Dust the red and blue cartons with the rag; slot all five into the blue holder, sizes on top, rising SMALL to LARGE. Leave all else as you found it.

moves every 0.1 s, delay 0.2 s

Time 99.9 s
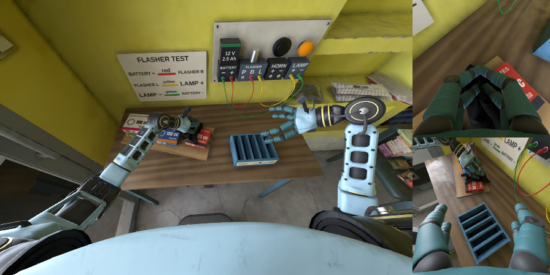C557 R562595327431564534544500590112t519434631i519566631m481566631r481434631e600605247 L485638358558567545561500421000t519503631i519494633m481494633r481509633e421604263 E496556

L511502460
L537502469e513511486
L557502475e529514495
L562502478e535513499
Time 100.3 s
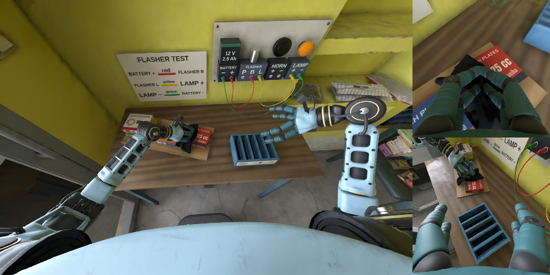C557 R562595327431564534544500590112t519434631i519566631m481566631r481434631e600605247 L487638345558567546562501421000t519503631i519494633m481494633r481509633e417607254 E496556

L546501484e526509500
hold
hold
hold
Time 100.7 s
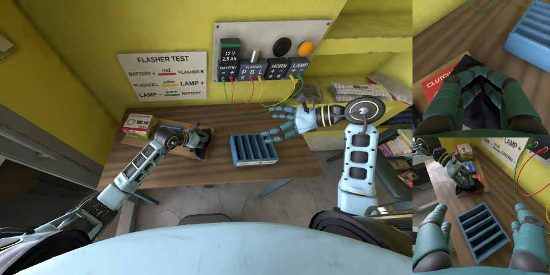C557 R562595328431564534544500590112t519434631i519566631m481566631r481434631e599605247 L503638340558568546562501421000t519503631i519494633m481494633r481509633e426610253 E496556

hold
hold
hold
hold
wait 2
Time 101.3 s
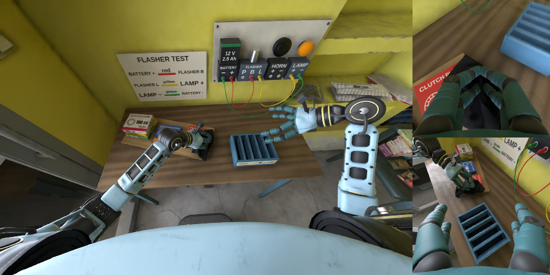C557 R562595327431564534544500590112t519434631i519566631m481566631r481434631e599605247 L504638339558568545561501421000t519503631i519494633m481494633r481509633e426610253 E496556

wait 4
L497487503
L494472509
L488457519
L482453527500500499500e497487527
L475463539e498484530
L470478548501500499500e499482531
